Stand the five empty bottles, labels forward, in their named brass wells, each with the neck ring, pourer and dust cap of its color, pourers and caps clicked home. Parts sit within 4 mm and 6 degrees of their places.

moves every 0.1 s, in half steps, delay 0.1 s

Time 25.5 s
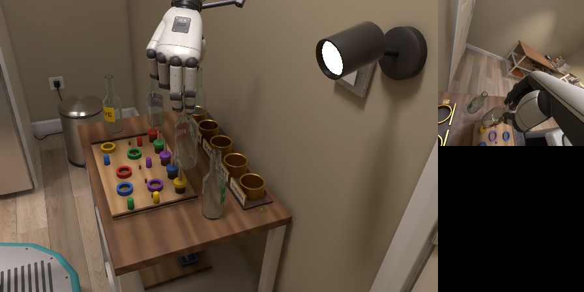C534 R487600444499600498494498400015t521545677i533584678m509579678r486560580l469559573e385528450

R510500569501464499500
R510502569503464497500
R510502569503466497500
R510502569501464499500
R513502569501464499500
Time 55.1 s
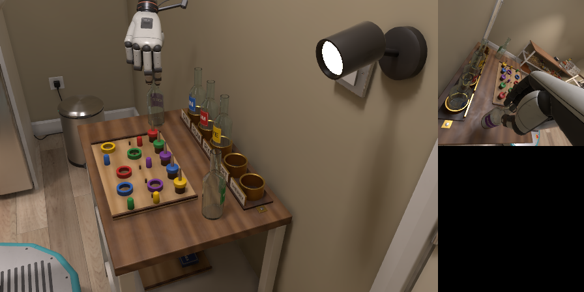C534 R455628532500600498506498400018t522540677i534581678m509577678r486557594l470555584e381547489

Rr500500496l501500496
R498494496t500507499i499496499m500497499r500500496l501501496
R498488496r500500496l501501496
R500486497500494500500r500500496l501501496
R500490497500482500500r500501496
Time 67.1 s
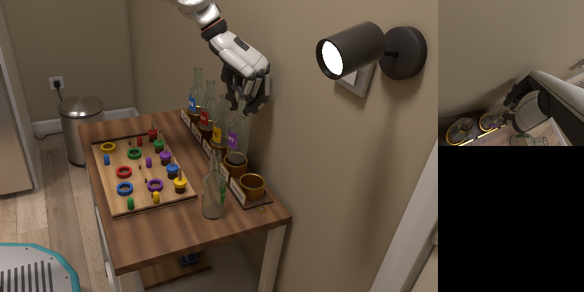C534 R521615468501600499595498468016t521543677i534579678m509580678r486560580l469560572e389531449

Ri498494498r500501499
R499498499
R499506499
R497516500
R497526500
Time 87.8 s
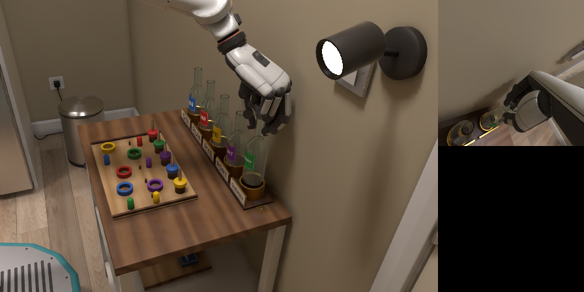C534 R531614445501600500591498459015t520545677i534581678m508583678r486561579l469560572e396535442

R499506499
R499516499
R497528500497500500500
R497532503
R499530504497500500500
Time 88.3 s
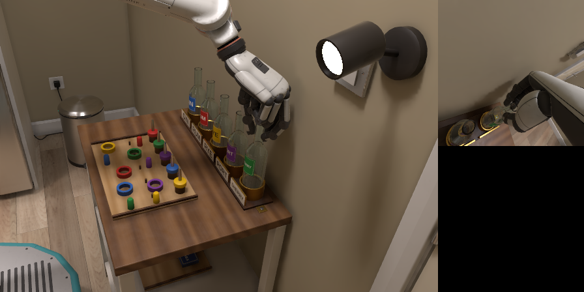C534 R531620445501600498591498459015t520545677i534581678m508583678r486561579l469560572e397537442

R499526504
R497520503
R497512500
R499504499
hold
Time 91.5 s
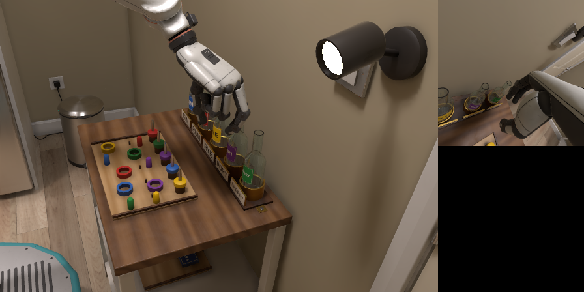C534 R499619451502600498591497458055t521528677i534604678m509604678r486557594l470555584e371519442

R407538512500502503500
R406538514
R409538514
R409538514
R407538512501502501500
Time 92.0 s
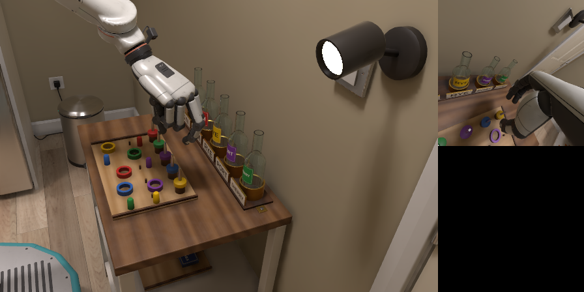C534 R474630455502600498590497457055t521528677i534604678m509604678r486557594l470555584e356513441

R407538512
R410540512
R411540514
R416542512502502504500
R431552510
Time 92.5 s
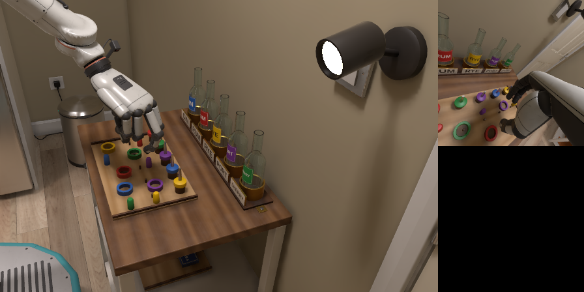C534 R450641459502600499590497456055t521528677i534604678m509604678r486557594l470555584e344511439

R454560506
R475556501
R490542499500500500500
R497522500
hold
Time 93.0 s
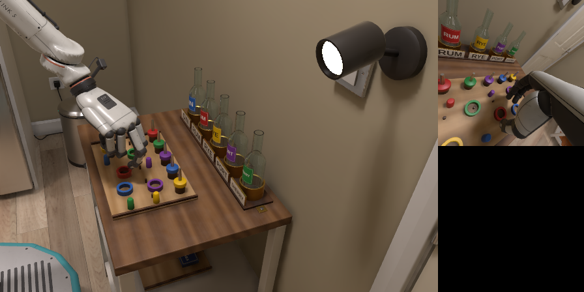C534 R443654460502600499589498455055t521528677i534604678m509604678r486557594l470555584e349512442

hold
hold
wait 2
R501500499
hold
hold
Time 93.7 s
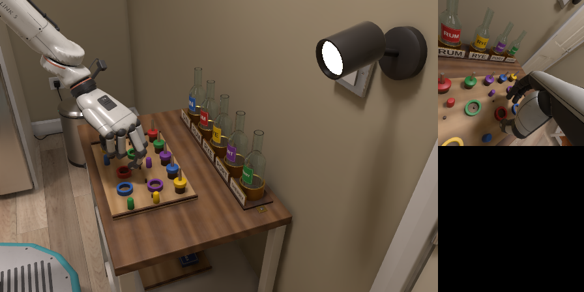C534 R443654460502600499589498455055t521528677i534604678m509604678r486557594l470555584e350512442

hold
R500512500
R500526500
R500534500
R499532499
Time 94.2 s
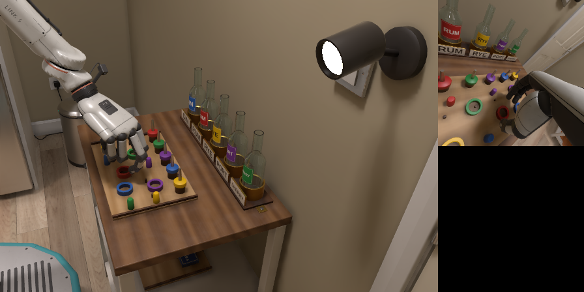C534 R443659460501600499589498455055t521528677i534604678m509604678r486557594l470555584e354513444

R499528499
R499522499
R499512499
hold
R499500499
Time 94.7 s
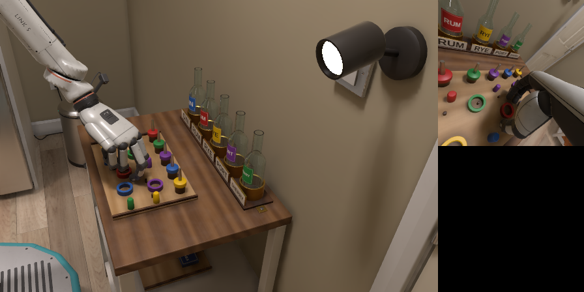C534 R443664460501600499589498455055t521528677i534604678m509604678r486557594l470555584e358515446

hold
Rt500503500i500496500m500497500
Rt500505500i500494500m500495500
Rt500505500i500494500
R500500500t500505500i500494500m500495500
Rt500505500i500494500m500495500
Rt500505500i500494500m500495500
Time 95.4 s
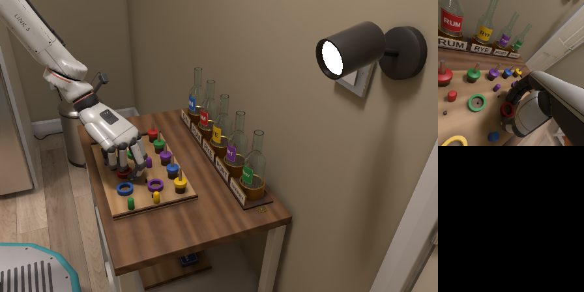C534 R443664460501600499589498455043t521533677i534596678m509598678r486557594l470555584e358514446

Rt500506500i500494500m500495500
Rt500506500i500494500m500495500
Rt500502499i499499499m500495500
Rt501505499i499497499m500499500
Rt501509498i499496499m500499499r500501498l500500499
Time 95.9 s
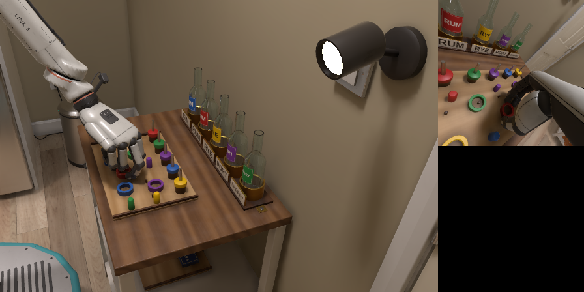C534 R443664460501600499589498455036t521534677i534591678m509591678r486557594l470555584e358515446

Rt501513498i499494499m500497499r500500496l501500496
R499496499t501514497i499493498m500496498r500500496l501501496
R500478500r500500496l501501496
R504456504t502512498r500500496l501501496
R524438522r500500496
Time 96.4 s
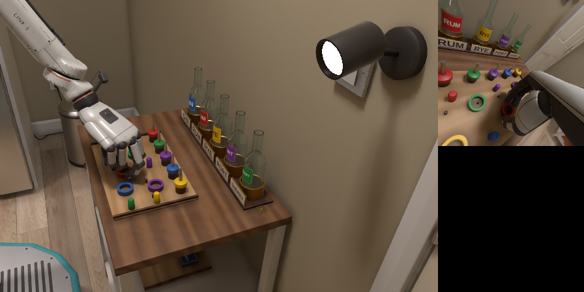C534 R443661460502600499589498455033t520537677i534591678m509592678r486557589l470556580e354513444

R543434539501498501500r500501496l500501497
R557436553500496503500r500501496l500501497
R565440560
R565446562500496500500r499501497l500501497
R565446562
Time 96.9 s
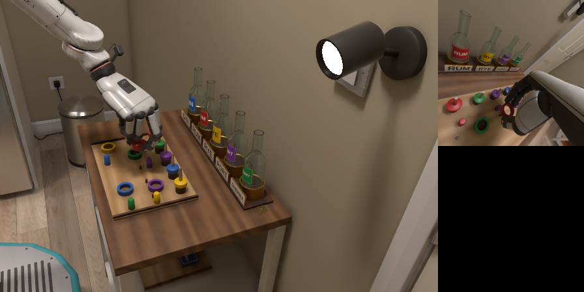C534 R457644473501600499590499457034t520536677i534591678m509592678r486558583l470558575e355514446

R566444564501496499500r499502498l500501498
R565444562
R565444560501496499500
R566444561r500502499
R565444562501496499500
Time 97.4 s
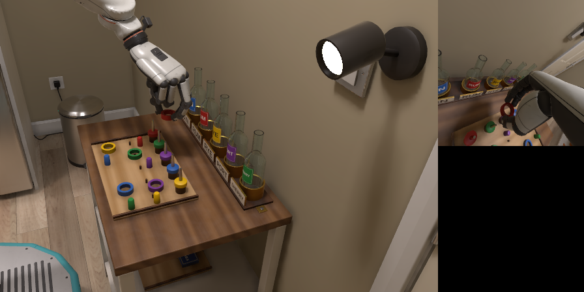C534 R475628490501600499591499460034t520537677i534591678m509592678r486559580l469559572e365518453

R563444561
R565444560501498499500
R565444562501496499500
R563450561
R557458556
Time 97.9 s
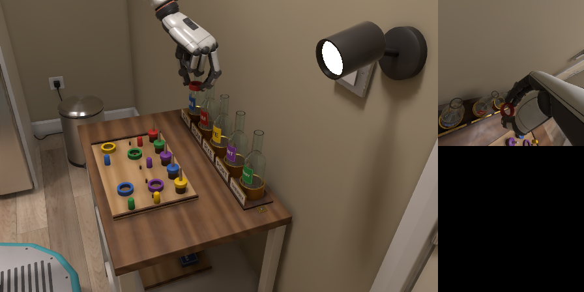C534 R493614508501600499593499462034t520537677i534591678m509592678r486561580l469559572e377527463

R538490535501498499500
R519518515
R506520503
hold
hold
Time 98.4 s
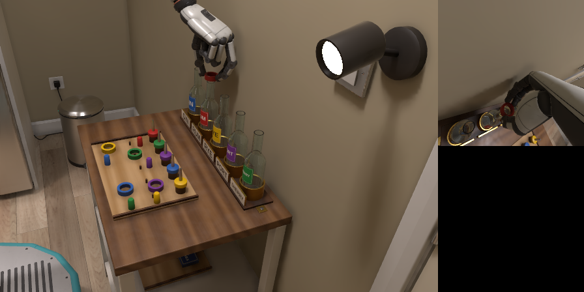C534 R501614515501600499593499463034t520537677i534591678m509592678r486561580l469559572e382532467

R498498496501500499500
hold
R500500497503500500500
R497504497504500501500
R496512496
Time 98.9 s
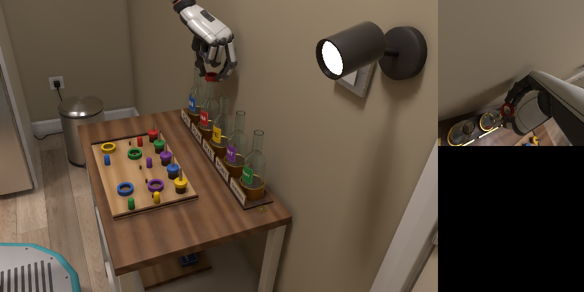C534 R501614515501600500593499463034t520537677i534591678m509592678r486561580l469559572e382531466

R497516497503500500500
R500524497
R498536496
R497546497
R499552499
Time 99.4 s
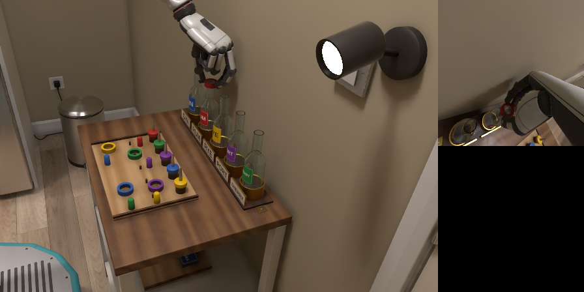C534 R500622515500600502593500463034t520537677i534591678m509592678r486561580l469559572e383532466

R499546499
R497534497
R499514499
hold
hold
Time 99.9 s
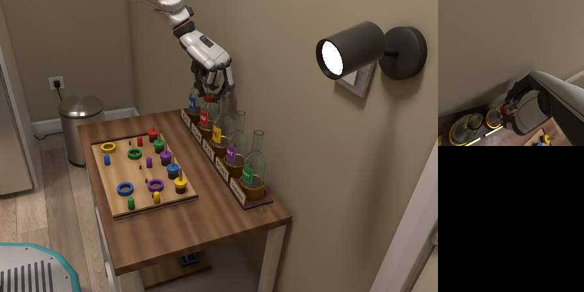C534 R500631515501600502593500463034t520536677i534591678m509592678r486561580l469559572e385534467

hold
hold
Rt502509498i499495499m500497499
Rt501503500i500498500m500499500
Rt500499500i500501500m500501500
Rt500499500i500501500m500501500
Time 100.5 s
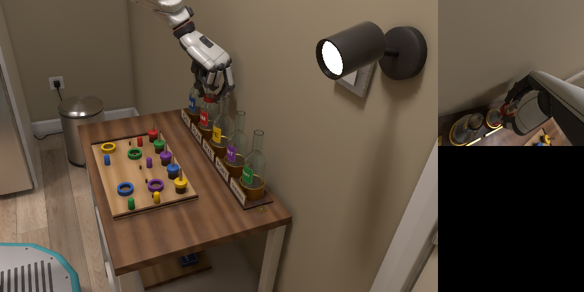C534 R500631515501600502593500463035t521536677i534591679m509592678r486561580l469559572e385534467

Rt500499500i500502500m500502500
Rt500498500i500502500m500503500
Rt500495500i500507500m500506500r500499502l500499502
Rt501492500i500511500m500510500r500498506l501496504
Rt501495499r500498505l501498507
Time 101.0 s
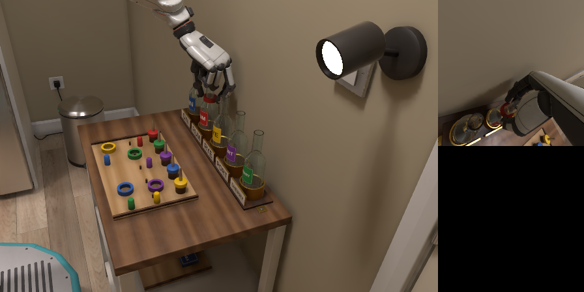C534 R500631515501600502593500463045t520531677i534597679m509598678r486560581l469558573e385534467

Rt501498499r500498509l501499505
Rl500500503
Rt500501500r500499506l500500502
R497494497l500500502
R497478497i499500499r500500502l501500502
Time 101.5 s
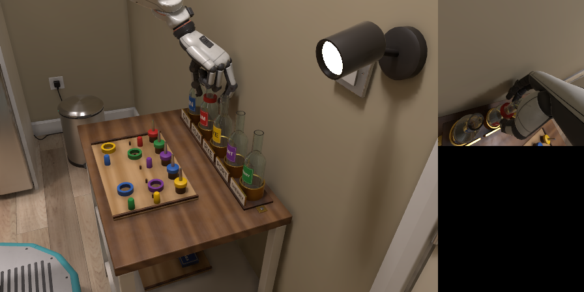C534 R500631515501600502593500463055t521528676i534604679m509605678r486557592l469556580e385534467

R500456497l501500502
R498428496l501500503
R493414490
R476424467
R459452444499502501500
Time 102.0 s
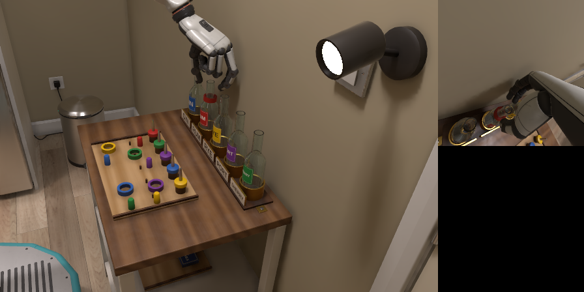C534 R499615513501600502593500463055t521528677i533604678m509605678r486557593l470556584e379528463

R449492431
R445524424499502501500
R443542423499504501500
R445544424
R445544427497502500500
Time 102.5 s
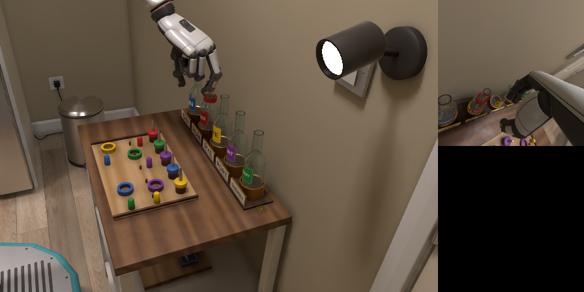C534 R485618494501600501592500461055t521528677i533604678m509605678r486557593l470556584e366518452

R445544424497504500500
R445544427
R446544426499504501500
R445544427
R445542427
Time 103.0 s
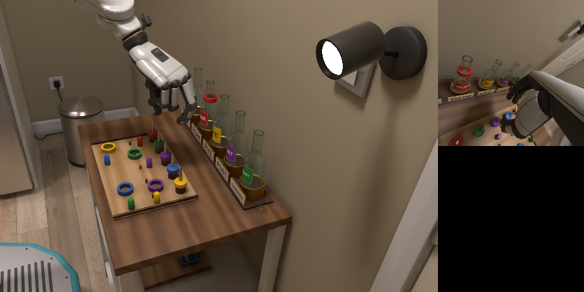C534 R470631474501600501591499459055t521528677i533604678m509605678r486557593l470556584e356514444

R446544426497502500500
R446544426497504500500
R445544427
R445544427499504499500
R448544430
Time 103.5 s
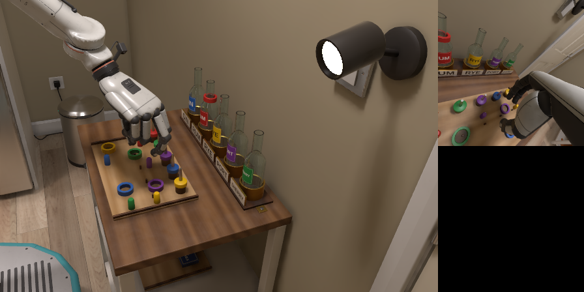C534 R456643454502600500590499457055t521528677i533604678m509605678r486557593l470556584e348512439

R454542438499502501500
R469538460499502501500
R485534481
R495520493
R499506499
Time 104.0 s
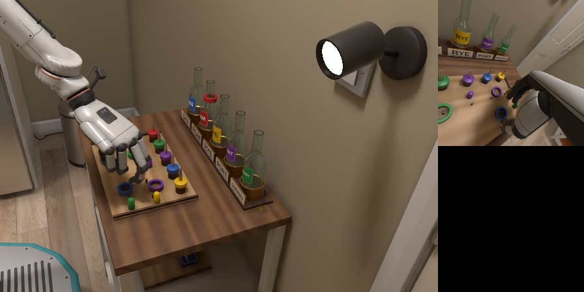C534 R447654442501600500590499456055t521529677i533604678m509605678r486557593l470556584e349512438

hold
hold
R504512498
R506526497
R503532497
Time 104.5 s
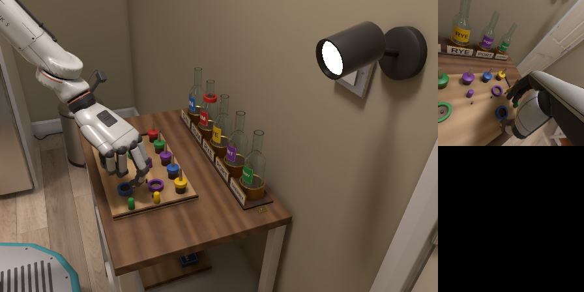C534 R448656442501600499590499455055t521529677i533604678m509605678r486557593l470556584e353512438

R501530499
R500528500
R500522500
R499512499
hold
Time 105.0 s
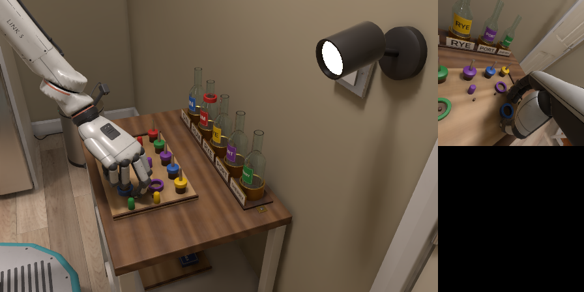C534 R448664442501600500590499455055t521528677i533604678m509605678r486557593l470556584e360514440

hold
hold
R500500500t500505500i500496500m500495500
hold
Ri500496500m500495500
Rt500505500i500496500m500495500
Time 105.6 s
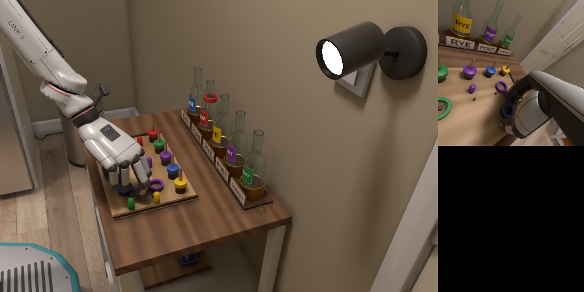C534 R448664442501600500590499455048t521531677i533601678m509600678r486557593l470556584e359514440

Rm500495500
Rt500505500i500496500m500495500
Rt500506500i500496500m500495500
Rt500506500m500495500
Rt500507500i500496501m500495500
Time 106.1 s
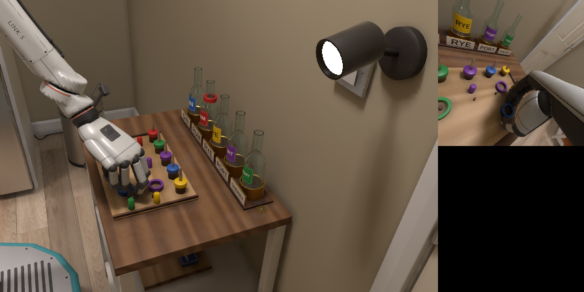C534 R448664442501600500590499456038t521534677i533595678m509593678r486557593l470556584e359514440

Rt500502499i500496500m500500499
Ri500495500m500501499
Rt500504499i500499500m500499500
Rt500509499i500498500m500496500
Rt501513498i500497499m500495499r500500496l500500497
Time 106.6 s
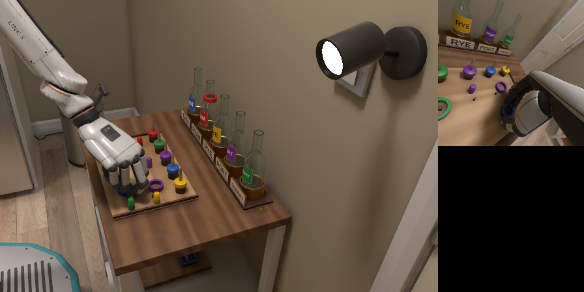C534 R448664442501600500590499455035t521535677i533591678m509591678r486557593l470556584e359514440

Rt501515497i499495498m500494498l501500496
Rt501513497r500500496
R500488500r500500496l501501496
R500468500r500500496
R506448517t501512498r500501496l500501497
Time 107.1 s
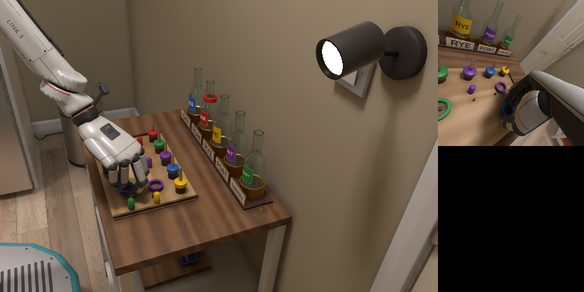C534 R448661442501600500589499455033t521537677i533591678m509591678r486557587l470557578e356513439

R519440545r500501496l500501497
R531442567499498501500
R536450582r499501496l500501497
R539454588500496500500
R539456588
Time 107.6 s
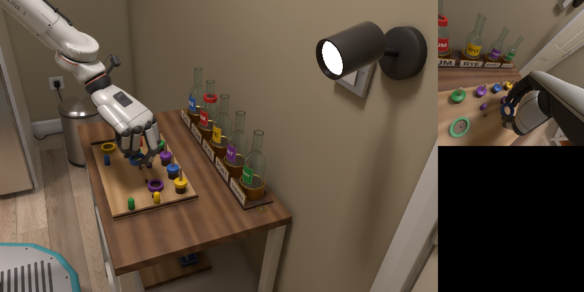C534 R456646460502600498590498457033t521537677i533591678m509591678r486558581l469558574e353513442

R539456588r500502498l500501498
R539456588501496501500
R539456588
R540454586
R539456585503498500500
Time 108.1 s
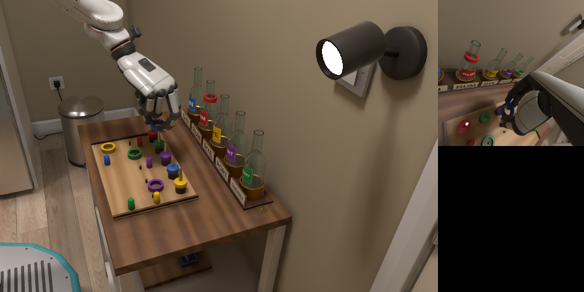C534 R467634485501600498591498458033t521537677i533591678m509591678r486560579l469559572e359515449

R538456586503496500500
R538456586501496499500
R538454586
R539454585501496499500
R539454585
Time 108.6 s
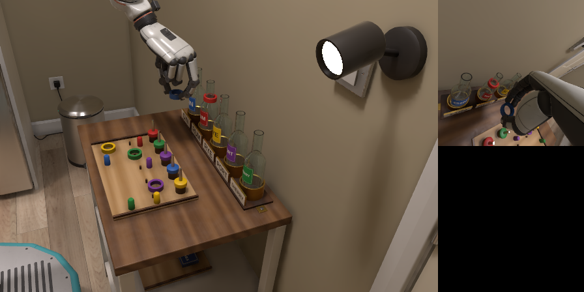C534 R478622509501600498592498461033t521537677i533591678m509591678r486560579l469559572e367521460

R537456583
R536454588503498500500m500493497r499501500
R538458586501496499500
R537464583501496499500
R529484562
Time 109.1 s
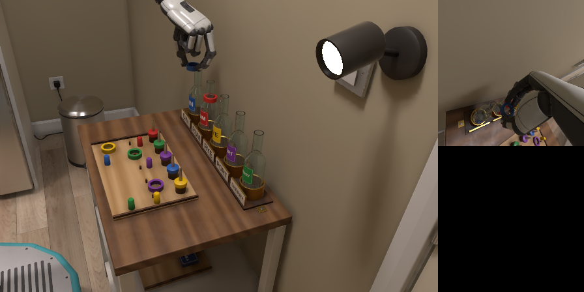C534 R488611533501600498593498463033t522537677i533591678m509591678r485561580l469559572e378532473

R517512535
R506524511
hold
hold
hold
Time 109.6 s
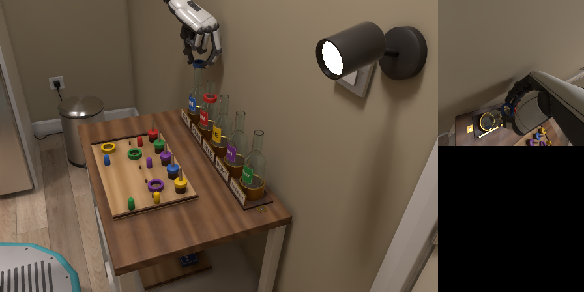C534 R490613538501600499593498463033t522537677i533591678m509591678r485561580l469559572e381537477

hold
hold
hold
R500498494
hold
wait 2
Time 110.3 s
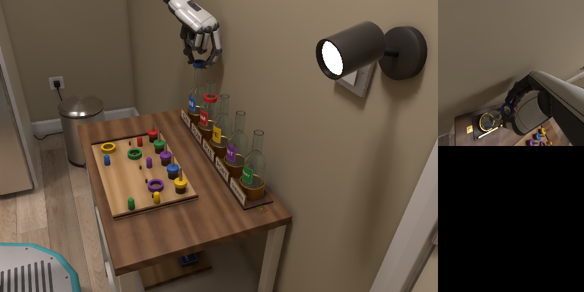C534 R490613538501600499593498463033t522537677i533591678m509591678r485561580l469559572e381536477

R497500497500500503500
R496504496502500504500
R498508496502500504500
R498510496
R497514497
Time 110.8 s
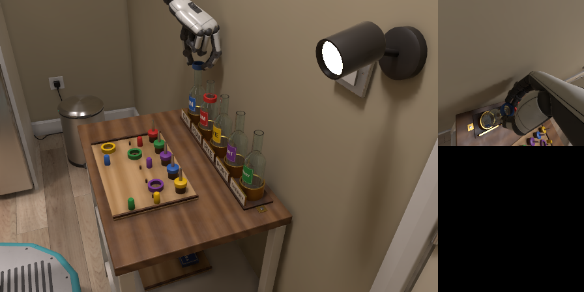C534 R490615537499600500593501463033t522537677i533591678m509591678r485561580l469559572e381537477

R497520497
R497532497
R497546497
R499548499
R500544497
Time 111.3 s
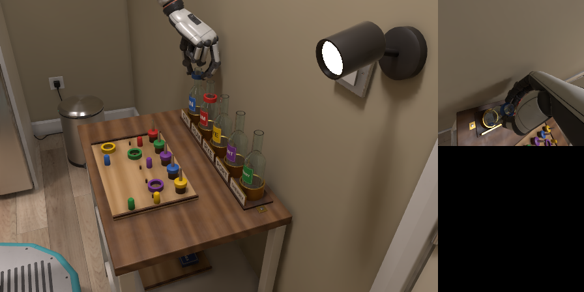C534 R490626537499600500593501463033t522537677i533591678m509591678r485561580l469559572e383539478

R500530497500500500500
R498518496
R497506497
Rt499512497i500495499
hold
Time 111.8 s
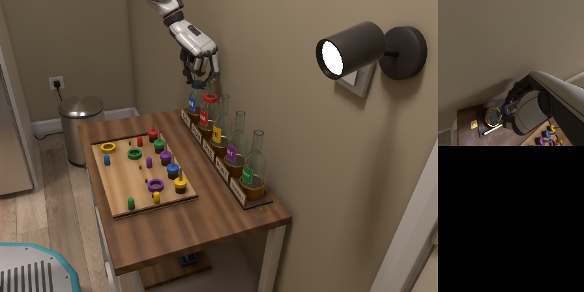C534 R490631537498600500593501463033t522537677i533591678m509591678r485561580l469559572e383540478

hold
R500498497t500506499i499498499m500496498
Rt501500500i499500500m500499500
Rt501499500i500501500m500501500
Rt501499500i500502500m500502500
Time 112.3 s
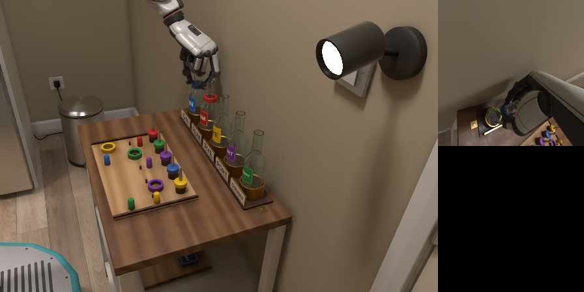C534 R490631537498600500593501463036t521535677i533592678m509592678r485561580l469559572e383540478

Rt500498500i500503500m500502500
Rt500498500i500503500m500503500
Rt500493500i500509500m500510500r500500504l501498505
Ri500510500m500511500r500499506
Rt500496500r501495507l501497508
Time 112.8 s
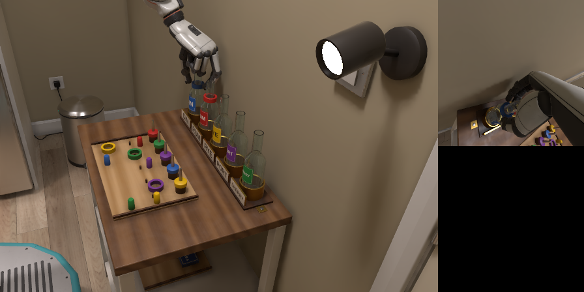C534 R490631537498600500593501463051t521529677i534602678m509602678r486560584l469558576e383540478

Ri500503500r500498507l500499505
Rr500499507l500500504
Rl501500502
R499486499r500500503l501500502
R499466499t500501500r500500502l501500502
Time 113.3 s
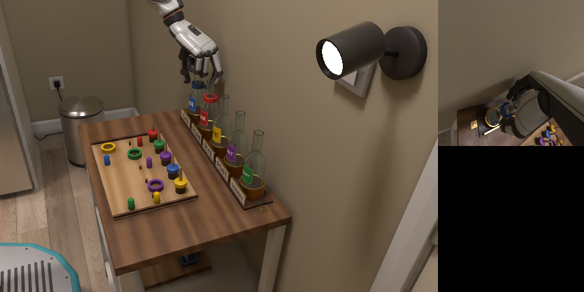C534 R490630537498600499593501463056t521528677i534604678m509605678r486557593l470556582e383540478

R497440497l500499502
R494416495
R479418481
R452442461
R433480446
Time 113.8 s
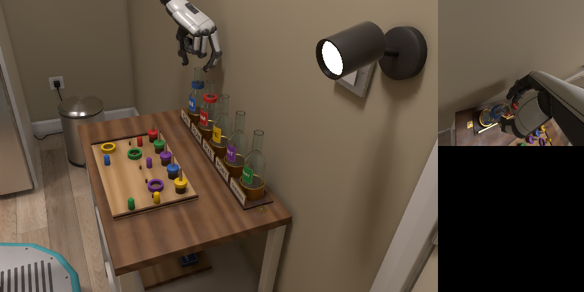C534 R485613534499600500593501463055t521529677i534605678m509605678r486557594l469555584e377531473

R427516441
R427542441
R427550441499500499500
R427550441
R427548444
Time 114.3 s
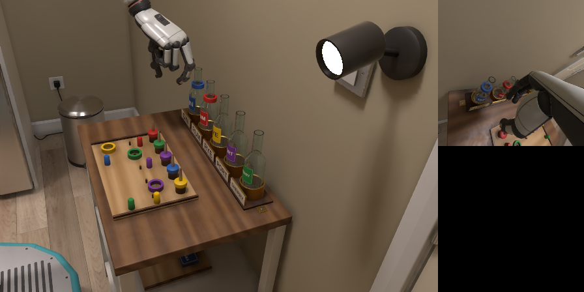C534 R465622518501600500593499463055t521529677i534605678m509605678r486557594l469555584e362519460

R427548444
R427550444
R428548442
R428548442499500499500
R428548442
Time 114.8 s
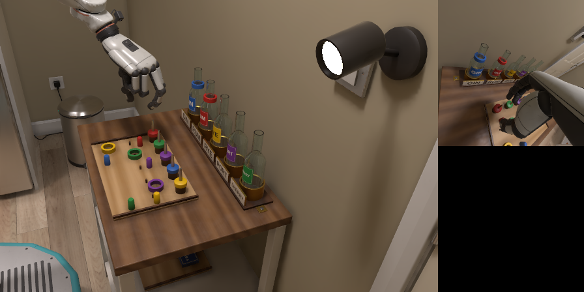C534 R445637503501600500593499464055t521529677i534605678m509605678r486557594l469555584e351514451

R428548445
R430548443
R434548447
R449544458
R471540476
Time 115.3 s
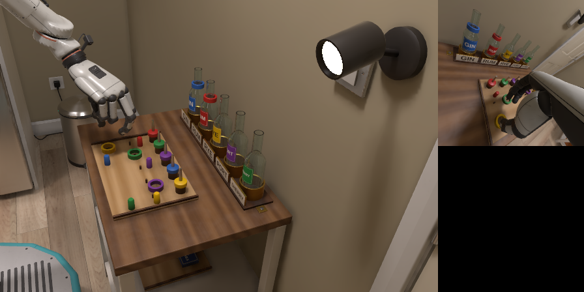C534 R427650489502600500593498464055t521529677i534605678m509605678r486557594l469555584e344512445

R488528489
R497512497
R499502499
hold
hold
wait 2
